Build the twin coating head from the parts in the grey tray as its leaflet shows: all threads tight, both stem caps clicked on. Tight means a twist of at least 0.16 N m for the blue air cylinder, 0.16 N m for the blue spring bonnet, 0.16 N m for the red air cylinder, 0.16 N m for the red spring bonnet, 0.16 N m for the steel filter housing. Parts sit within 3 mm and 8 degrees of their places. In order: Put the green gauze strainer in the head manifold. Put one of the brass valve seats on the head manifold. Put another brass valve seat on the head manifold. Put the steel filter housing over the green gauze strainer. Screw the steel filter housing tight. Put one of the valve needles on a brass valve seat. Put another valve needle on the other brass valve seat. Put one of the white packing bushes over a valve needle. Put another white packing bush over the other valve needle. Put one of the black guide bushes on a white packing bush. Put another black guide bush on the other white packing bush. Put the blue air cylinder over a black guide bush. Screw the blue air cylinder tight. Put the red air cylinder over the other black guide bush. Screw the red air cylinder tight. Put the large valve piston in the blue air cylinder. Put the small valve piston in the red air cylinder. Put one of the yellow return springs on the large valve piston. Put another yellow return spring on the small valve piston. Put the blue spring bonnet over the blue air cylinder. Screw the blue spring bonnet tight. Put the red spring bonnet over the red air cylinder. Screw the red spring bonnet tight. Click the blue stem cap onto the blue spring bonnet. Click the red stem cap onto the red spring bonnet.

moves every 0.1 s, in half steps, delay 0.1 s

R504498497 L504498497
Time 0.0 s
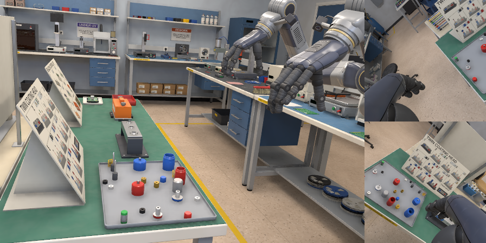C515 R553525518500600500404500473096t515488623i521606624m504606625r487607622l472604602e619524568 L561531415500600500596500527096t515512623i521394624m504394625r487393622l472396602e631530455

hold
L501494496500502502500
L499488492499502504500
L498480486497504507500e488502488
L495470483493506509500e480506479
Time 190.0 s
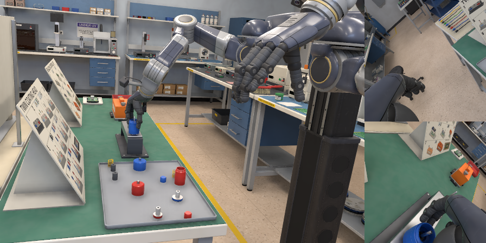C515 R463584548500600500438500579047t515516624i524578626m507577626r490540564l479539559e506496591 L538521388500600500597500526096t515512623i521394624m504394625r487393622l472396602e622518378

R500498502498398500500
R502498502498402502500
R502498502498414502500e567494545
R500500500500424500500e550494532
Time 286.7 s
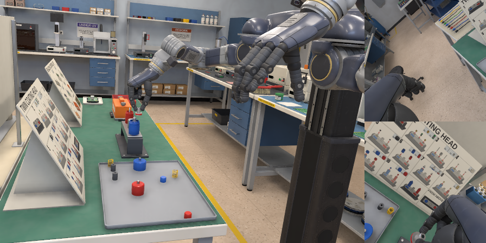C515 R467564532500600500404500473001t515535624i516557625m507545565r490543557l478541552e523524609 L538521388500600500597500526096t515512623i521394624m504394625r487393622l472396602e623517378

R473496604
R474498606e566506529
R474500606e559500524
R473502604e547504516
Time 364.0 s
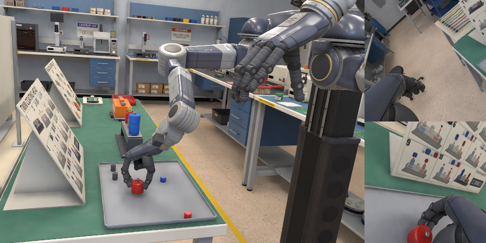C515 R477603465500600500405500532029t515524624i524568625m507568625r490542556l478541551e495522528 L538521388500600500597500526096t515512623i521394624m504394625r487393622l472396602e623517378

R495424531500468500500e484446560
R494430546500466500500e487442577 Le500500500
R491440556500464500500e493446588
R490448559500464500500e500452595
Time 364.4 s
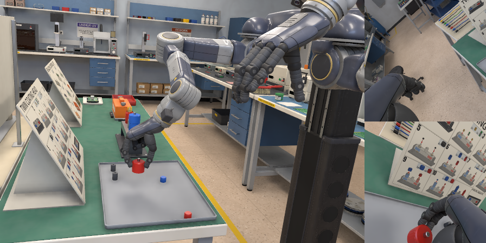C515 R476588471500600500401500512029t515524624i524567625m507568625r490543556l478542551e491511541 L538521388500600500597500526096t515512623i521394624m504394625r487393622l472396602e623517378

R490456561500464500500e508460596
R488460563500464500500e517460599
R488464563500464498500e525464599
R490468563500464498500e533466596
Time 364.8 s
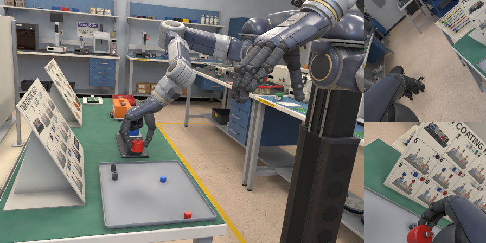C515 R473579484499600500401499484029t515524624i524567625m507568625r490543556l478542551e493501562 L538521388500600500597500526096t515512623i521394624m504394625r487393622l472396602e623517378

R490472563500464500500e538472593
R490474563500464500500e544482592
R490476563498464500500e550506593
R488480563500464500500e552528591
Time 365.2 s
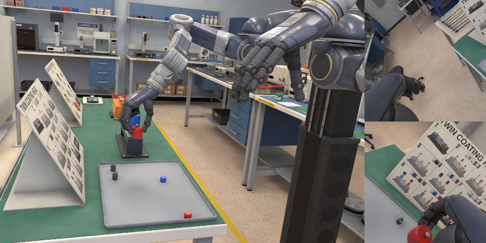C515 R471572497500600500409500458029t515524624i524567625m507568625r490543556l478542551e501495583 L538521388500600500597500526096t515512623i521394624m504394625r487393622l472396602e623517378

R488482563500464498500e554522580
R488482563500464498500e554506564
R490484563500464500500e552502554
R490484561500462502500
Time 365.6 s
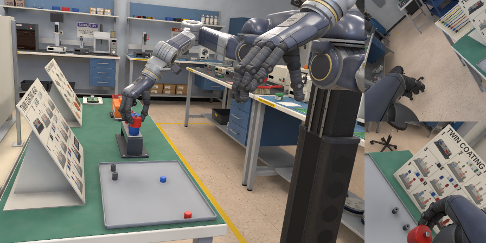C515 R468568510500600500424500435029t515524624i524567625m507568625r490543556l478542551e513498600 L538521388500600500597500526096t515512623i521394624m504394625r487393622l472396602e623517378

R488486561500462500500
R488488563500464500500
R490488563500462500500
R490488563500462500500
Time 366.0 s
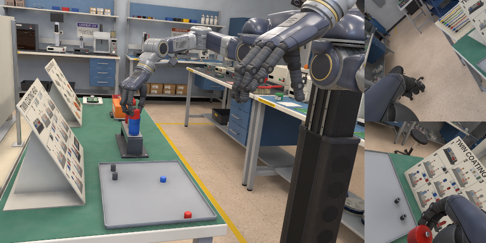C515 R465565524500600500444500417029t515524624i524567625m507568625r490543556l478542551e523504610 L538521388500600500597500526096t515512623i521394624m504394625r487393622l472396602e623517378

R488490563500462500500e514536512
R489492565500462500500e509524507
R489492565500464500500
R489494565500464500500
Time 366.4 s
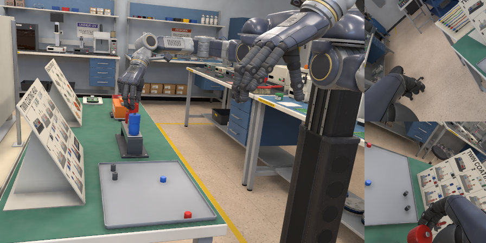C515 R462563538500600499469499405029t515524624i524567625m507568625r490543556l478542551e527512613 L538521388500600500597500526096t515512623i521394624m504394625r487393622l472396602e623517378

R489496567502462502500
R487496569502462502500e482502489
R488498571502464500500e480494487
R488500573500464500500e475498484
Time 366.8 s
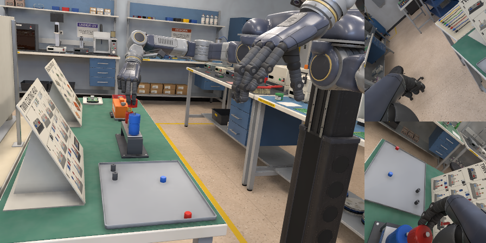C515 R459562552500600500496500400029t515524624i524567625m507568625r490543556l478542551e526516612 L538521388500600500597500526096t515512623i521394624m504394625r487393622l472396602e623517378

R487504575500464500500e470492481
R485508578502464500500e470488477
R485512580502464502500e461492472
R485518578502466500500e462494466
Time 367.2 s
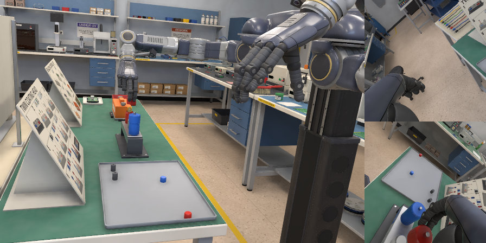C515 R456563569500600499523499403029t515524624i524567625m507568625r490543556l478542551e521514608 L538521388500600500597500526096t515512623i521394624m504394625r487393622l472396602e623517378

R488520563502474500500
R493518542502484500500
R500514522502492500500
hold
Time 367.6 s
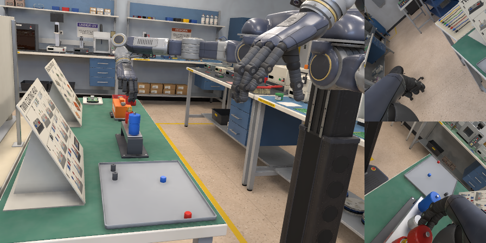C515 R453567582500600499542499409029t515524624i524567625m507568625r490543556l478542551e514514602 L537521388500600500597500526096t515512623i521394624m504394625r487393622l472396602e623517378

hold
hold
Rt502514497i498493499
hold
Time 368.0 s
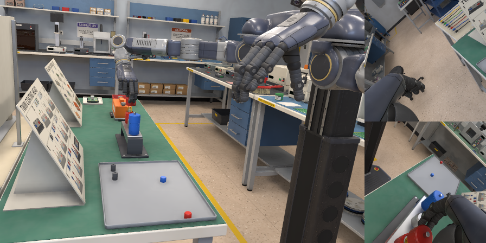C515 R453568583500600500543500410029t515524624i524567625m507568625r490543556l478542551e513515602 L538521388500600500597500526096t515512623i521394624m504394625r487393622l472396602e623517378

hold
R502500498
hold
hold
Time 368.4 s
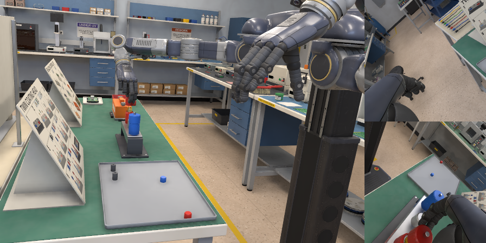C515 R453568583500600500543500410029t515524624i523568626m507568625r490543556l478542551e513515602 L538521388500600500597500526096t515512623i521394624m504394625r487393622l472396602e623517378

hold
R504508499
R504518501
R504524501
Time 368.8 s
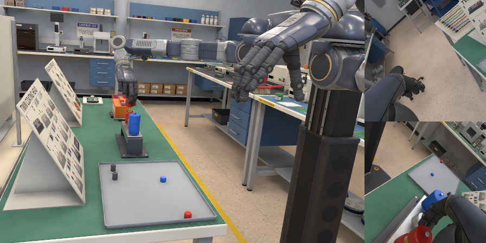C515 R453570583500600500543500410029t515524624i523568626m507568625r490543556l478542551e513515602 L538521388500600500597500526096t515512623i521394624m504394625r487393622l472396602e623517378

R502524502
R502522500
R502514500
R502506500
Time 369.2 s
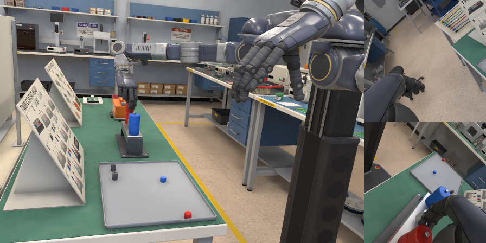C515 R453575583500600500543500410029t515524624i523568626m507568625r490543556l478542551e513518602 L538521388500600500597500526096t515512623i521394624m504394625r487393622l472396602e623517378

hold
hold
R502500500500520502500
R502500500500546502500e545504539
R504500499500574500500
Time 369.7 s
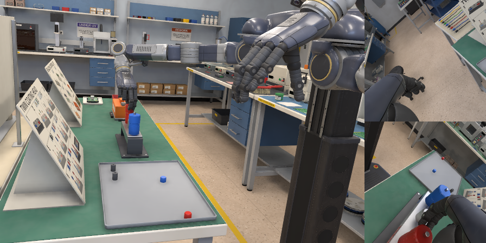C515 R453576583500600500537500407029t516524624i523568626m507568625r490543556l478542551e515519603 L538521388500600500597500526096t515512623i521394624m504394625r487393622l472396602e623517378

R504500501500596500500e588512562
R502500502498604500500e604504559
R502500500498606502500
R502500500500600502500e585486536
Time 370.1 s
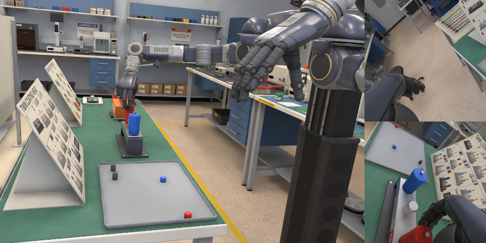C515 R453576583500600500473500404029t515524624i523567626m507568625r490543556l478542551e533520615 L538521388500600500597500526096t515512623i521394624m504394625r487393622l472396602e623517378

R502500500500594500500e563450526
R502500500500584500500
R504500499500570500500e519428505
R502500500500562500500
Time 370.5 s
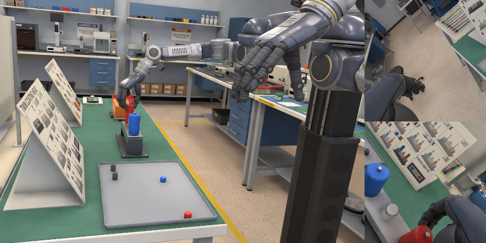C515 R453576583500600500417500444029t514524624i523567626m507568625r490543556l478542551e546512621 L538521388500600500597500526096t515512623i521394624m504394625r487393622l472396602e623517378

R502502500500560500500
R504502499500558500500
R504502499500558500500e479464485
R504502499500558500500
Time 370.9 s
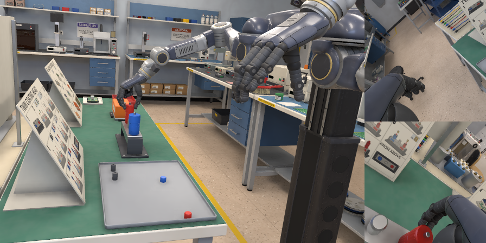C515 R453576583500600500401500485029t514524624i523567626m507568625r490543556l478542551e545495619 L538521388500600500597500526096t515512623i521394624m504394625r487393622l472396602e623517378

R504500499500562500500
R502500502502576500500
R502502500502588498500e435510477
R502500500502596498500
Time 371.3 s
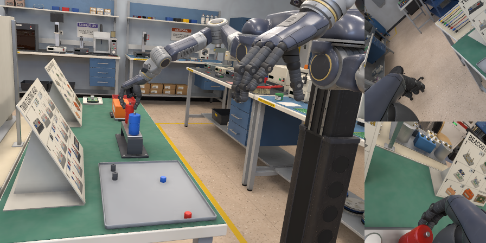C515 R453576583500600500406500533029t514525624i523568626m507569625r490543556l478542551e539495617 L538521388500600500597500526096t515512623i521394624m504394625r487393622l472396602e623517378

R502500500502604500500e411514452
R502500500502608500500
R502500502500608498500e417526443
R502500502500608498500
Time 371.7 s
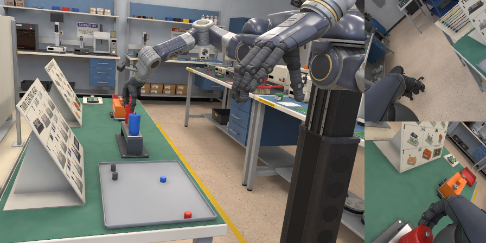C515 R453576583499600500453500588029t514524624i523568626m507568625r490543556l478542551e522498608 L538521388500600500597500526096t515512623i521394624m504394625r487393622l472396602e623517378

R502500500502604498500e438534446
R504500499500584498500
R504500499500562498500t503510498i499495498m500495498
R504500499500536498500t501503500i500498500m500498500
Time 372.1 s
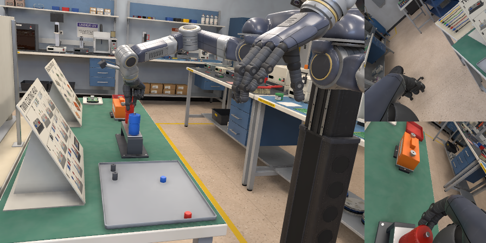C515 R453576583499600500524500597029t514524624i523568626m507568625r490543556l478542551e510504598 L538521388500600500597500526096t515512623i521394624m504394625r487393622l472396602e623517378

R502500500500514498500t500499500i500501500m500501500
R502500500t500498500i500502500m500502500
R502500500500498498500t500497500i500503500m500503500
R502500500500496500500t500496500i500504500m500504500
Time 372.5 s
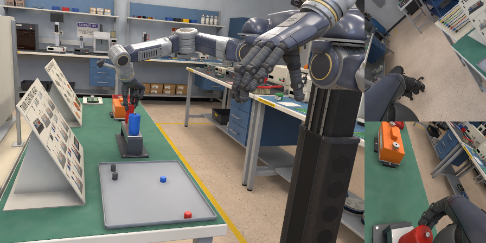C515 R453576583500600500539500592032t514523624i523569626m507570625r490543556l478542551e508506596 L538521388500600500597500526096t515512623i521394624m504394625r487393622l472396602e623517378

R502500502500492500500i500506500m500504500r500498504l501498502
R502498502500476500500t501498500i500504500r500499504l500499503e510484509
R502498502500454500500r500498507l501498505
R504498501498426500500l500499503
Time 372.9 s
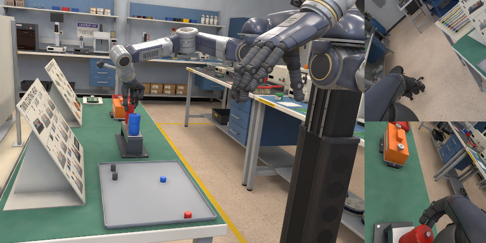C515 R453576583500600500530500595041t514519624i523575626m507574625r490542559l478540553e508505596 L538521388500600500597500526096t515512623i521394624m504394625r487393622l472396602e623517378

R502498502498406500500r500500503e551468546
R504500501500398500500r500500502l500500502
R504500501500396500500r500500502e572474553
R502500500498394500500r500500502e579476549
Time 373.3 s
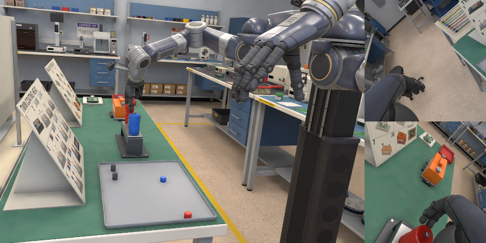C515 R453576583500600500467500594042t515519624i524575626m507575625r490541564l478539556e519499606 L538521388500600500597500526096t515512623i521394624m504394625r487393622l472396602e623517378

R500498500498396502500r500500502l500500502
R502498500498402502500e577492537
R502498500498410500500l501500501e563480524
R502498502498422500500e542476511
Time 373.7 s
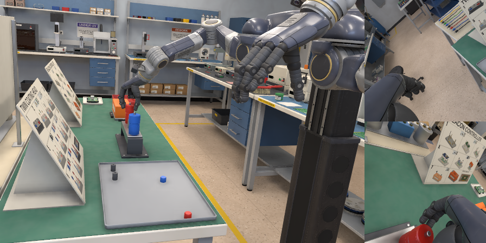C515 R454576583501600500410500544042t515519624i524575626m507575625r490541566l478539559e536495616 L538521388500600500597500526096t515512623i521394624m504394625r487393622l472396602e623517378

R500498502498434502500
R498498502498442502500
R499500504500446500500
R500498502500444500500e526572522
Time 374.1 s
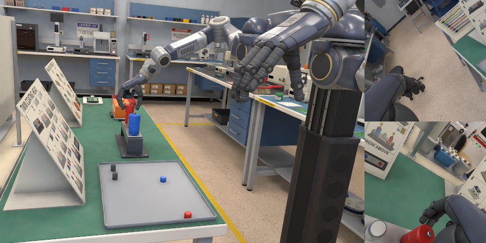C515 R454576583501600500400501493042t515519624i524575626m507575625r490541566l479539559e544493618 L538521388500600500597500526096t515512623i521394624m504394625r487393622l472396602e623517378

R502498502500440502500
R502498502498436502500
R502498500500430500500
R502500500500420500500
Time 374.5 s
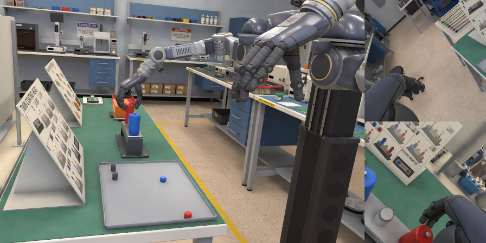C515 R454576583500600500413500451042t515519624i524575626m507575625r490541566l479539559e548510621 L538521388500600500597500526096t515512623i521394624m504394625r487393622l472396602e623517378

R500500500500410500500e446542479
R500500500500402500500
R502498500500396502500
R502500500500394502500e399496444
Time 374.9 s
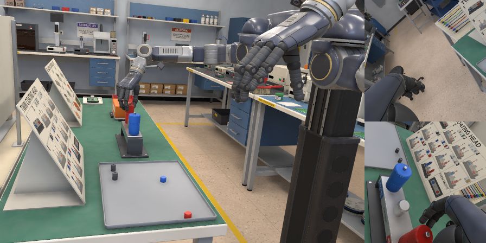C515 R453576583500600500460500408042t515519624i524575626m507575625r490541566l479539559e536520617 L538521388500600500597500526096t515512623i521394624m504394625r487393622l472396602e623517378

R502500500502398500500
R502496500502418500500
R502496500502442500500
R503498504504470499500
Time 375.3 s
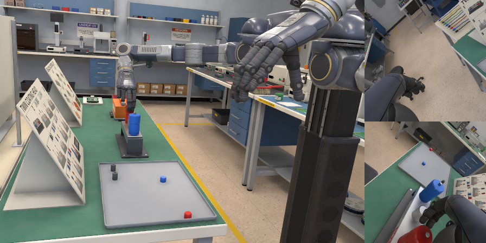C515 R453576583500600499531499405042t515519624i524575626m507575625r490541566l479539559e517519605 L537521388500600500597500526096t515512623i521394624m504394625r487393622l472396602e623517378

R505498503
hold
R502500502500500500500
hold
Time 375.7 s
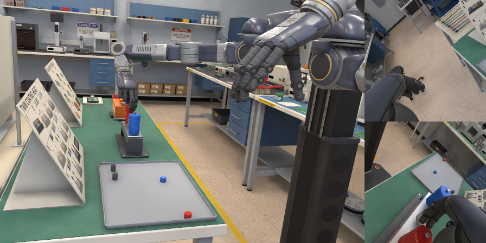C515 R454576583500600500543500410042t515519624i524575626m507575625r490541566l479539559e513519602 L538521388500600500597500526096t515512623i521394624m504394625r487393622l472396602e623517378

hold
Rt500505500i500494500m500495500
hold
Rt500505500i500494500m500495500
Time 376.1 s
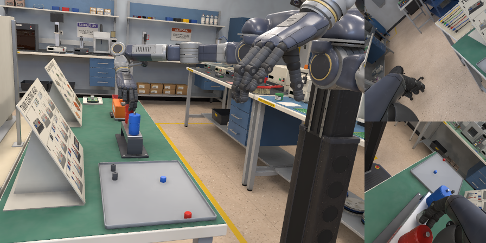C515 R453576583500600500543500410040t515520624i524574626m507574625r490541566l479539559e513519602 L538521388500600500597500526096t515512623i521394624m504394625r487393622l472396602e623517378

Rt500501500i500494500m500495500
R502498500t500499500i500494500m500495500
Rt500501500i500498500m500499500
Rt501508499i500497499m500498499r500500499
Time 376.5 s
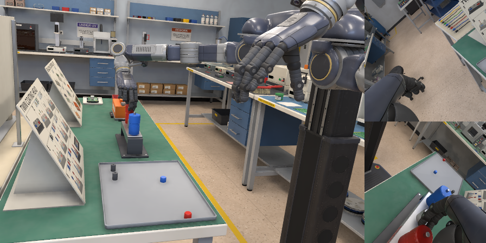C515 R453576583500600500543500410031t515522625i524567626m507568626r490541566l479539559e513519602 L538521388500600500597500526096t515512623i521394624m504394625r487393622l472396602e623517378

Rt501514497i499495498m499496498r500500497l500500497
R502498502500506500500t501516496i499493497m499494497
R502498500500524500500i499492498r500500497e521496519
R502498500500548500500t502515497i499490498m500493498r500500497l501501498
